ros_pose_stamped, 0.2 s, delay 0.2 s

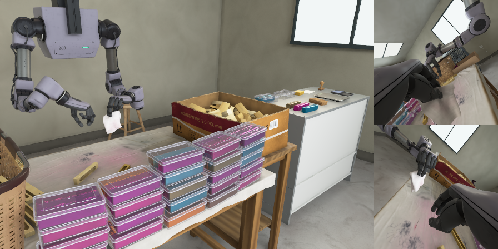R 448 -114 163, 3 14 -99, 17 97 14, 14, tips 15 32 124, 22 61 125, 5 61 125, -11 40 66, -27 37 60. L 361 49 154, 31 -61 -73, -25 69 -68, 0, tips 15 -37 126, 21 -52 126, 5 -49 127, -11 -40 60, -27 -38 55. Base. Camera 1687 -550 589, -73 61 -32, 63 77 2
right_pose: {position: {x: 0.4480, y: -0.1142, z: 0.1629}, orientation: {x: 0.088, y: 0.993, z: 0.072, w: 0.009}}
right_gripper: {position: 0.0142}
right_thumb: {thumb_x: 0.0149, thumb_y: 0.0321, thumb_z: 0.1241}
right_index: {index_x: 0.0217, index_y: 0.0614, index_z: 0.1253}
right_middle: {middle_x: 0.0050, middle_y: 0.0613, middle_z: 0.1248}
right_ring: {ring_x: -0.0113, ring_y: 0.0401, ring_z: 0.0663}
right_little: {little_x: -0.0270, little_y: 0.0372, little_z: 0.0596}
left_pose: {position: {x: 0.3608, y: 0.0494, z: 0.1544}, orientation: {x: -0.175, y: 0.914, z: -0.352, w: 0.100}}
left_gripper: {position: 0.0000}
left_thumb: {thumb_x: 0.0152, thumb_y: -0.0365, thumb_z: 0.1260}
left_index: {index_x: 0.0208, index_y: -0.0516, index_z: 0.1258}
left_middle: {middle_x: 0.0050, middle_y: -0.0492, middle_z: 0.1268}
left_ring: {ring_x: -0.0114, ring_y: -0.0398, ring_z: 0.0604}
left_little: {little_x: -0.0271, little_y: -0.0375, little_z: 0.0550}
base: {forward: 0.0000, left: 0.0000, turn_left: 0.000}

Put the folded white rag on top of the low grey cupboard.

right_pose: {position: {x: 0.4553, y: -0.1410, z: 0.2096}, orientation: {x: 0.088, y: 0.992, z: 0.088, w: 0.007}}
right_gripper: {position: 0.0143}
right_thumb: {thumb_x: 0.0149, thumb_y: 0.0314, thumb_z: 0.1245}
right_index: {index_x: 0.0216, index_y: 0.0614, index_z: 0.1253}
right_middle: {middle_x: 0.0050, middle_y: 0.0619, middle_z: 0.1248}
right_ring: {ring_x: -0.0113, ring_y: 0.0400, ring_z: 0.0663}
right_little: {little_x: -0.0271, little_y: 0.0371, little_z: 0.0595}
left_pose: {position: {x: 0.3900, y: 0.0510, z: 0.2118}, orientation: {x: -0.050, y: 0.952, z: -0.299, w: 0.034}}
left_thumb: {thumb_x: 0.0162, thumb_y: -0.0553, thumb_z: 0.1200}
left_index: {index_x: 0.0198, index_y: -0.0439, index_z: 0.1229}
left_middle: {middle_x: 0.0050, middle_y: -0.0406, middle_z: 0.1225}
left_ring: {ring_x: -0.0114, ring_y: -0.0408, ring_z: 0.0575}
left_little: {little_x: -0.0272, little_y: -0.0387, little_z: 0.0517}
base: {forward: -0.0001, left: 0.0000, turn_left: 0.000}
